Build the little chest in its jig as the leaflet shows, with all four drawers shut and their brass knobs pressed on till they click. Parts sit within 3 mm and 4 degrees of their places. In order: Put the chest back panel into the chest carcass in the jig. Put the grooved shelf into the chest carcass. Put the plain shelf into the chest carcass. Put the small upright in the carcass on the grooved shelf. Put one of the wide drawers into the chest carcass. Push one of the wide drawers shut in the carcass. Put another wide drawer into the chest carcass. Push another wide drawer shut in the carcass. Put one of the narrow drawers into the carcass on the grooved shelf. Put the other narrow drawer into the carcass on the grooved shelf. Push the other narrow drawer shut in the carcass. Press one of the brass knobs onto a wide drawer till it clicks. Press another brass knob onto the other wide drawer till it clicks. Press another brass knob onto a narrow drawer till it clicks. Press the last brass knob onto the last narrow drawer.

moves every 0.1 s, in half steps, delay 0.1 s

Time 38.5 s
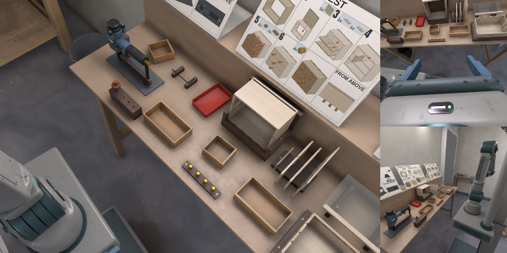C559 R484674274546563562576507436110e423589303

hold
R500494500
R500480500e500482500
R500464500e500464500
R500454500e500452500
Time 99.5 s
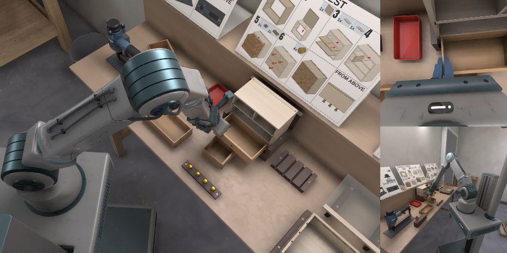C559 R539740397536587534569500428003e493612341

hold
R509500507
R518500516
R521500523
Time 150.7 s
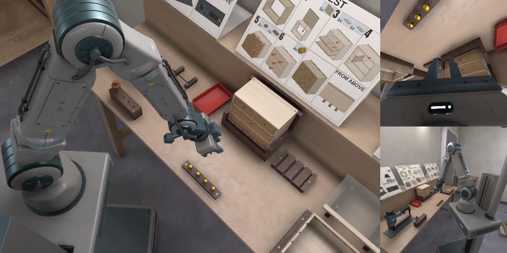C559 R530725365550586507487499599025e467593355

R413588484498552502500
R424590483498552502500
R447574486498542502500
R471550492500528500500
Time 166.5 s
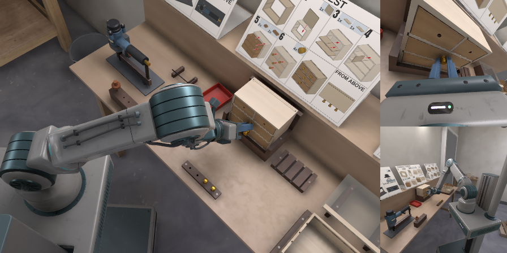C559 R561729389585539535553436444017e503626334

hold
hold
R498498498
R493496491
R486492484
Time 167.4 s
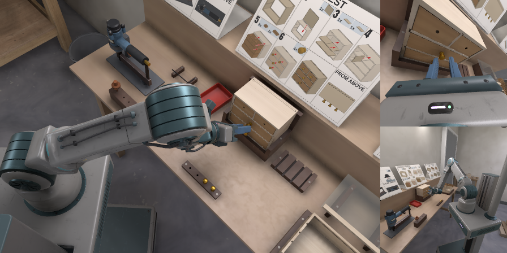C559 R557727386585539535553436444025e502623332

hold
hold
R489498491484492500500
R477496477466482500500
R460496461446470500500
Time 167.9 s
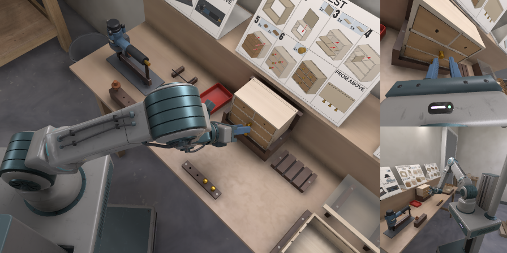C559 R556727385584541535554434447025e501622332

R450500450432462498500
R444504443424456499500
R445510439424452499500
R445516437423450501500
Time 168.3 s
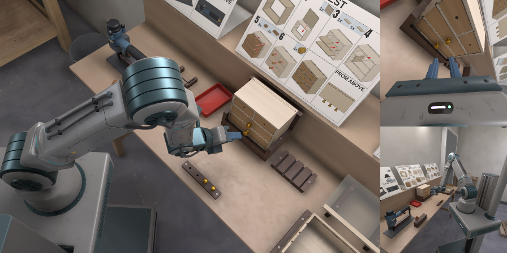C559 R545727375575558533560420502025e489607337

R447522437423450501500
R451528442423448501500
R454532444425446501500
R458540445427446503500
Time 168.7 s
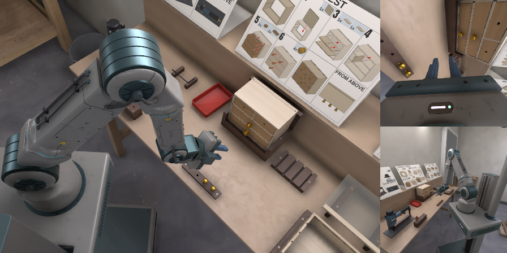C559 R535732362564573523548438562025e482602345

R462544449429446506500
R467548456431446508500
R474548465434448510500
R485538476451460508500
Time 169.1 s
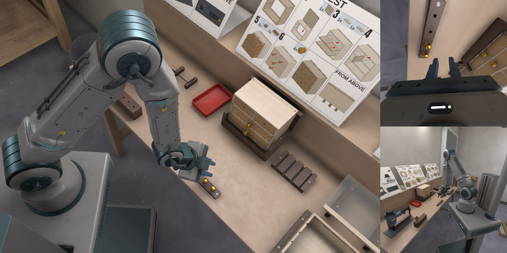C559 R528739353555583510523474594025e482604355

R492526487469474506500
R497514494484488502500
hold
hold
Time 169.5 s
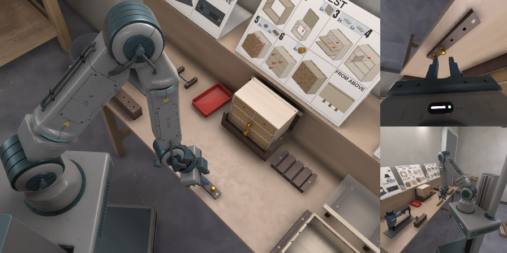C559 R526745350550587500503499600025e482609366

R500502500
hold
hold
hold
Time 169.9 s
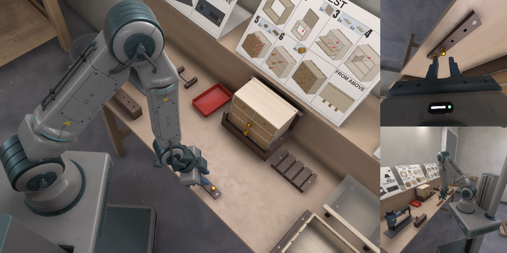C559 R526745350550586499503500600025e482609367

hold
R500512498
R500526498500500502500
R500532498
R500528500
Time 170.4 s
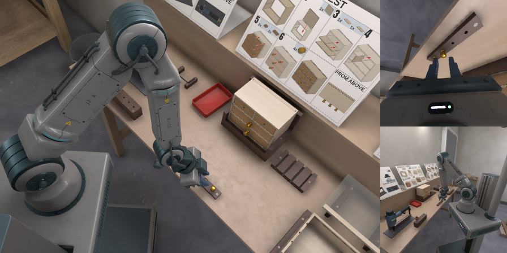C559 R526748349550587499503500600025e484612368

R498516500
hold
R500500500
hold
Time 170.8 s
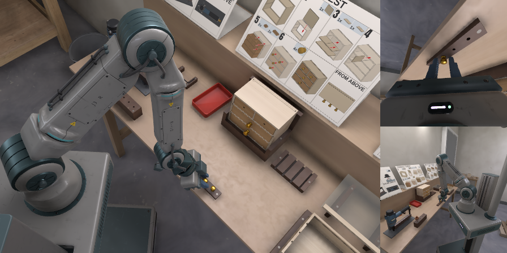C559 R525751349549587499503500600025e486615369

hold
R500500500500500500484
hold
hold
hold
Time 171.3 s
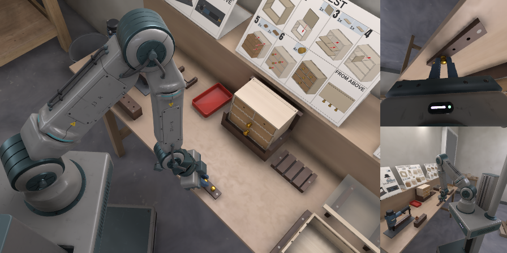C559 R526751349549587499503500600015e486615369

R500490500
R500474500
R500470500
R498482500
hold
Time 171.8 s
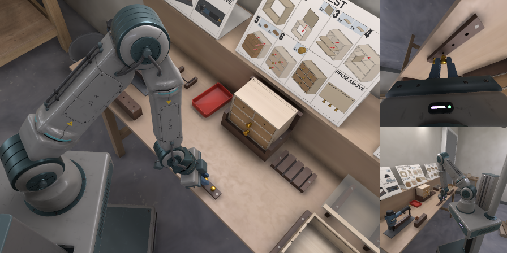C559 R526747349550587499503500600015e483611368

R500500500
hold
R500498500
R501488506510508497500
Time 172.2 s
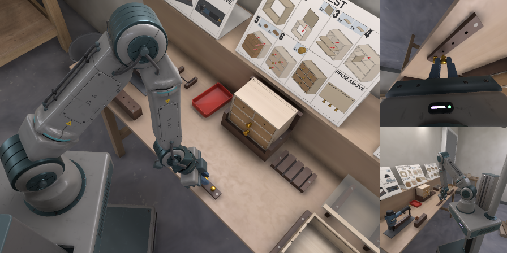C559 R526747349549587499503500600015e483611368

R505472513523520495500
R509452527543536491500
R515440544558546491500
R519436557567552492500
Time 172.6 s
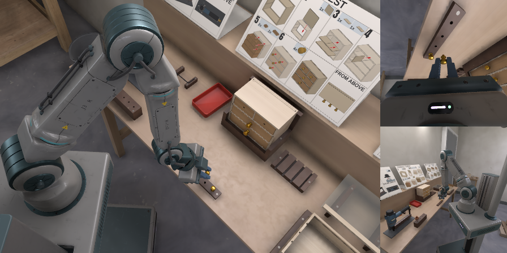C559 R527740353554584507520479596015e482606361

R525438563571554492500
R530442568573554495500
R536448571575554497500
R540454573577552497500
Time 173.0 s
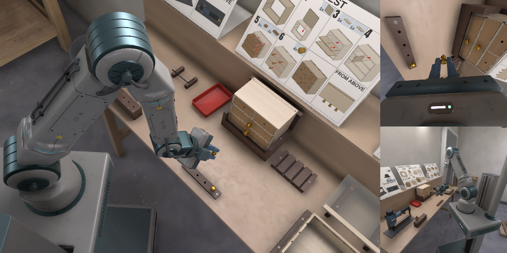C559 R533727368565571525551434555015e479599345

R540462573577550499500
R542466573576548501500
R546470574578546501500
R546476572578544501500
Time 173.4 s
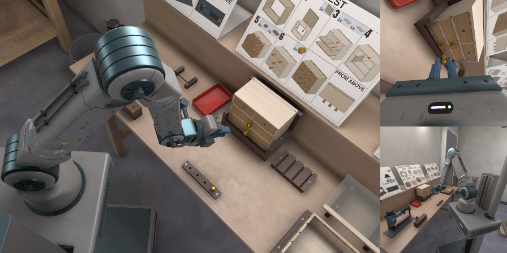C559 R542720383576555534560420494015e485603341

R546480568574540501500
R540486553560530501500
R528492536542520501500
R516496516524510501500
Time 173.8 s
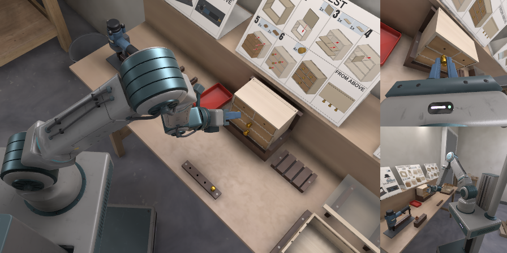C559 R550717393584541537555432451015e492610340

R505498507510504499500
hold
hold
R500500500
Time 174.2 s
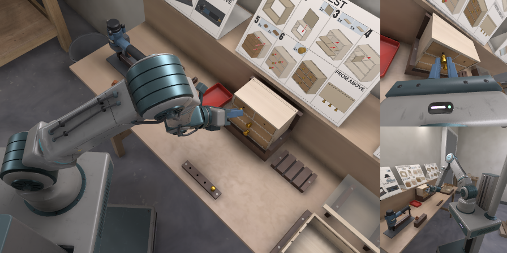C559 R551717395585538537553436445015e495613340

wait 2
R502498502
R505498505
R507498507
R509500509
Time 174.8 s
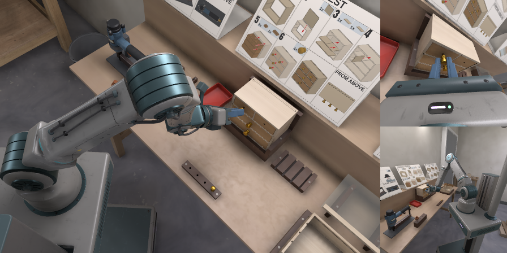C559 R552716395585538537553436445015e494613340

R509500509
R509500509
R507500507500500498500
hold
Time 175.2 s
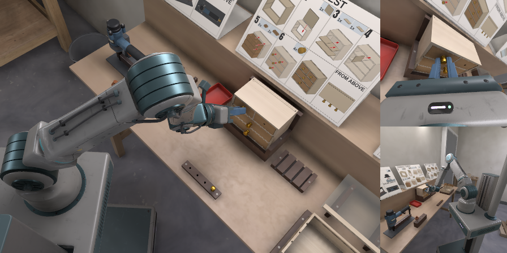C559 R553717397585539537553436445015e495614341

R500500500500500500500
hold
hold
hold
hold
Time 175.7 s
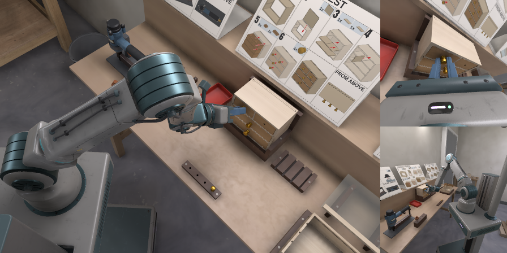C559 R553717397585538537553436445015e495614341

hold
R500500500500500500510
R502498500
R500498500500500498500
R495496495
R485494488
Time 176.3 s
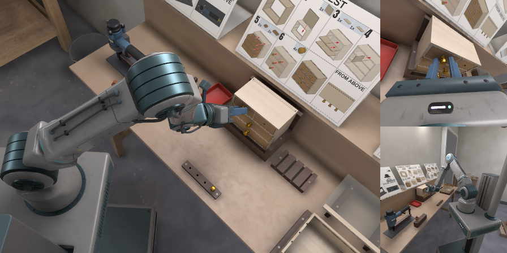C559 R553716397585538537552435445025e495614341

R482490482
R480490480
R486494486
hold
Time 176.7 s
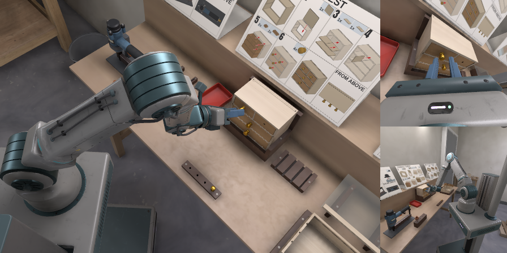C559 R550715394585538537552435445025e493612339

hold
hold
hold
R491498489486494500500
R481498474468484498500
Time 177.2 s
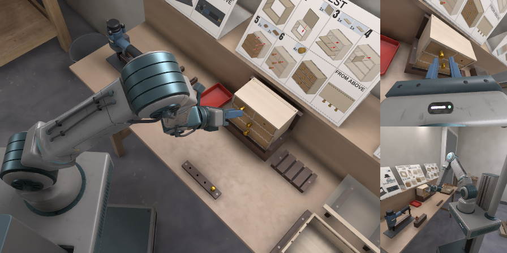C559 R549715393585538537553435445025e492610339

R468500452446472498500
R461506435430464496500
R461514423422460497500
R464522417420458496500
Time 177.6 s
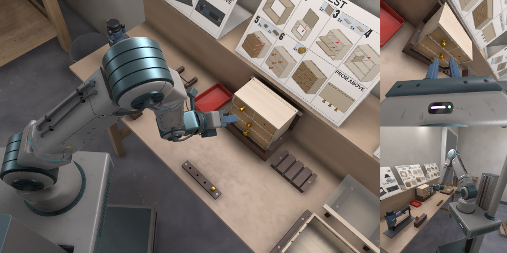C559 R544715385580549536558421479025e485603339

R470530414422454499500
R474538412423452501500
R478546415423450501500
R480554417425450503500
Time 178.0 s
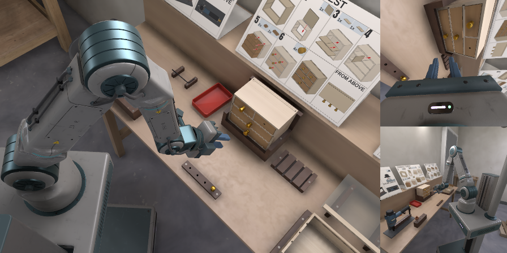C559 R536722365568568527552429548025e477597341

R483562423427448505500
R487568428427448507500
R489572438430446510500
R492570449434450512500
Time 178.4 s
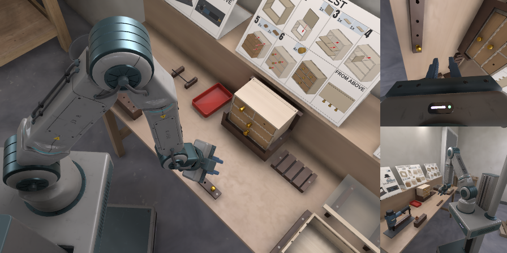C559 R533733351559579515531461587025e480600346

R494556465450460510500
R496538481467474506500
R497520492481488504500
hold
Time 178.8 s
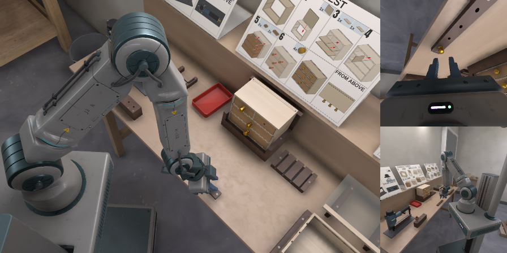C559 R532744344551586501505496600025e485609359

hold
R500500500500500500500
hold
hold
R500514500
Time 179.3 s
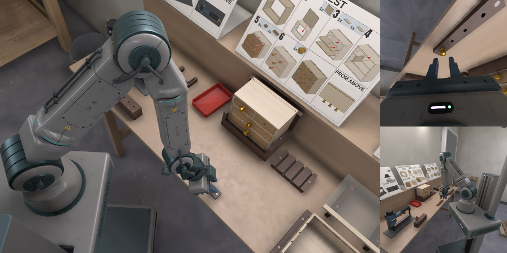C559 R532745343550587499503500600025e485610361

R500526500
R500534500500498500500
R500528500
R498518500
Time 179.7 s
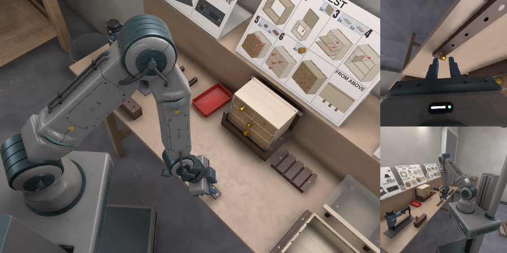C559 R532749343550587499502500600025e488614362

R500506500
hold
hold
R500500500500500500484
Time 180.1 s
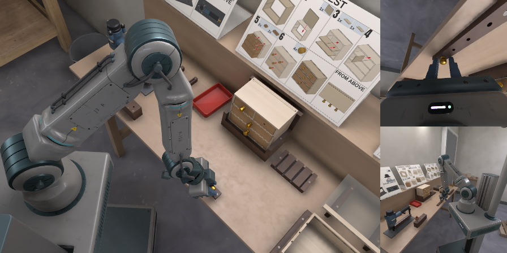C559 R532752343550587499502500600025e490616363

hold
hold
hold
R500490500
R500474500
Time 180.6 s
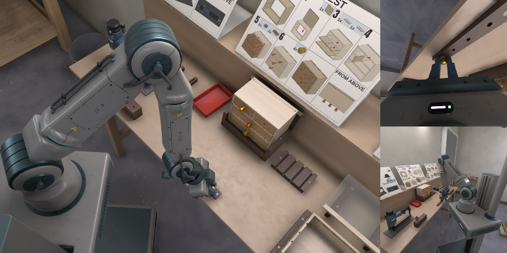C559 R532752343550587499502500600015e490616363

R500468500
R500480500
hold
hold
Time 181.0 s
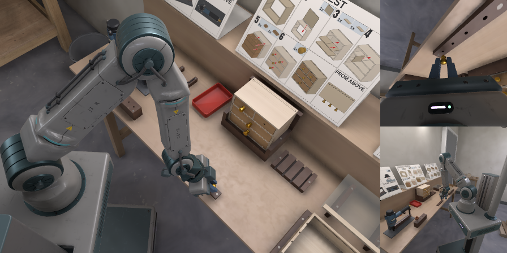C559 R532747343550587499502500600015e487611361

hold
R502486504512512497500
R507472509527524495500
R514456516543540491500
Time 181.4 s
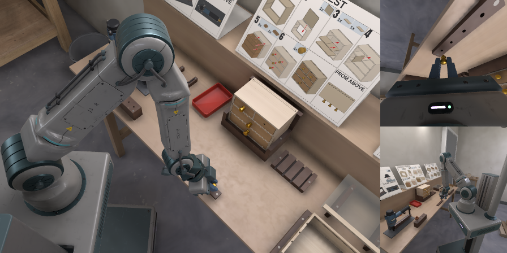C559 R532745344552586502510492599015e486609357

R523448525556550487500
R532442534564558484500
R539440541568558486500
R546442550570554488500
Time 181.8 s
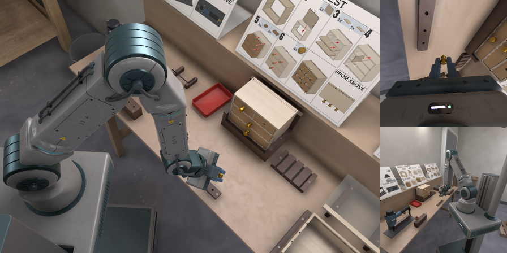C559 R538734351563576514542451577015e484603343

R552446555574550489500
R555452559576548491500
R557456563579546495500
R559462565581542498500
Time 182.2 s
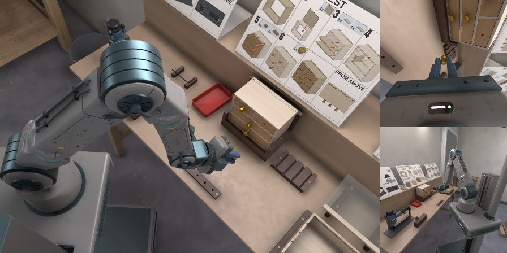C559 R549724362575561526556421525015e485603334

R559468565582540502500
R559474563582536506500
R555478561578532507500
R545486548562526505500
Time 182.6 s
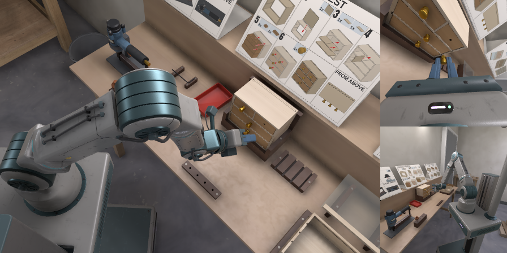C559 R561718375582546535557426464015e493611326

R530494534542518503500
R516498518522510501500
R507498507510504499500
hold
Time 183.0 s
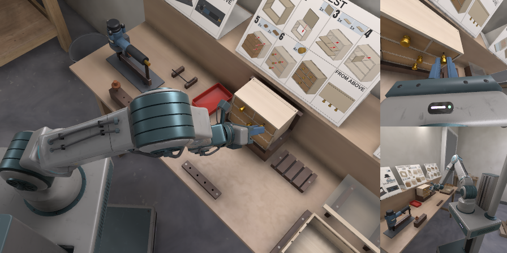C559 R566717380584539537553436445015e496616323

hold
hold
R500500502
R503500506500502498500
R505500509
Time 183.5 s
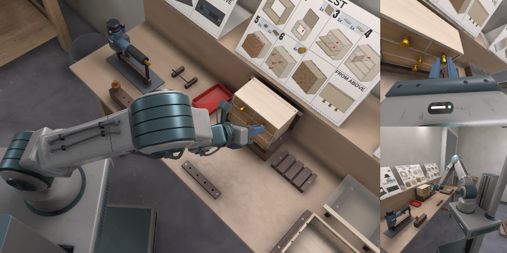C559 R566717380585538537553436445015e497616324

R507500509
R509500507
R509500509
R507500509
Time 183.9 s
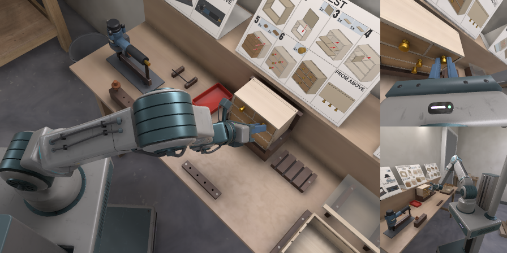C559 R568717382585538536552436444015e497617325

hold
hold
R500500500500500500500
hold
hold
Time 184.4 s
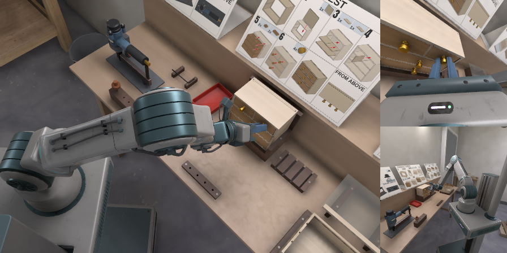C559 R568717382585538536552436444015e497617325

hold
R500500500500500500510
hold
hold
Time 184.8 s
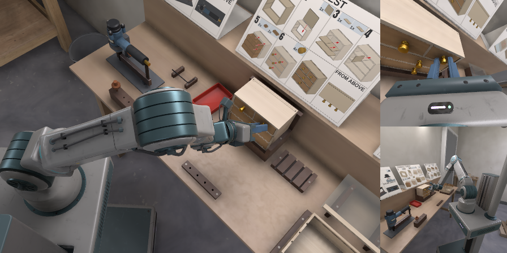C559 R568717382585538536553436444025e497617325

hold
R496498498
R485492488
R473478475500500500510
R462456463
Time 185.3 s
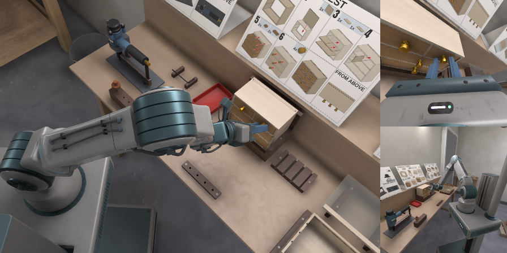C559 R566716380585538536553436444025e495614324

R457440457500500500512
R453430456
R457434459500500500505
R468446468
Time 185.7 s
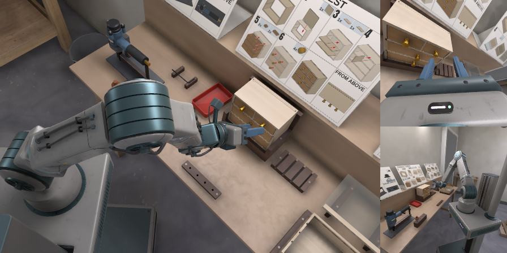C559 R557704372585538536553436444050e482601319

R478464479
R491484491
hold
hold
